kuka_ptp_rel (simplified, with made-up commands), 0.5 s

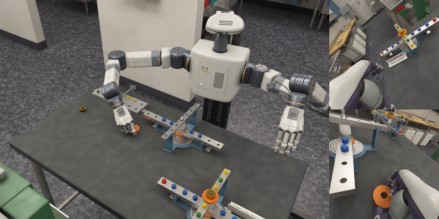R joints 81 68 -79 98 114 -60 -13, 526 -263 1, -22 25 -94, 74 67 0, 35, tips 18 12 110, 15 81 111, 6 44 75, -10 40 67, -21 39 60. L joints 95 64 -57 95 77 -95 27, 555 383 213, 0 0 -100, -100 0 0, 96, tips 15 12 123, 21 -106 124, 4 -106 125, -13 -107 122, -28 -104 102. Torso joints 545. Base. Camera 1465 308 971, -73 -32 -61, -41 91 2

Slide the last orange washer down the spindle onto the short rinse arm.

R: PTP_REL {A1 0.17, A2 0.12, A3 0.12, A4 0.17, A5 0.03, A6 -0.19, A7 0.17}
R: GRIP(16.9)
R: SET_thumb({thumb_x 1.1, thumb_y 4.2, thumb_z -1.0})
R: SET_index({index_x 0.7, index_y -3.2, index_z 0.2})
R: SET_middle({middle_x -0.8, middle_y 0.0, middle_z -3.1})
R: SET_ring({ring_x 0.0, ring_y -0.1, ring_z -3.2})
R: SET_little({little_x 0.8, little_y 0.1, little_z -2.9})
L: PTP_REL {A1 0.03, A2 0.07, A3 0.03, A4 0.11, A5 0.04, A6 -0.03, A7 0.05}
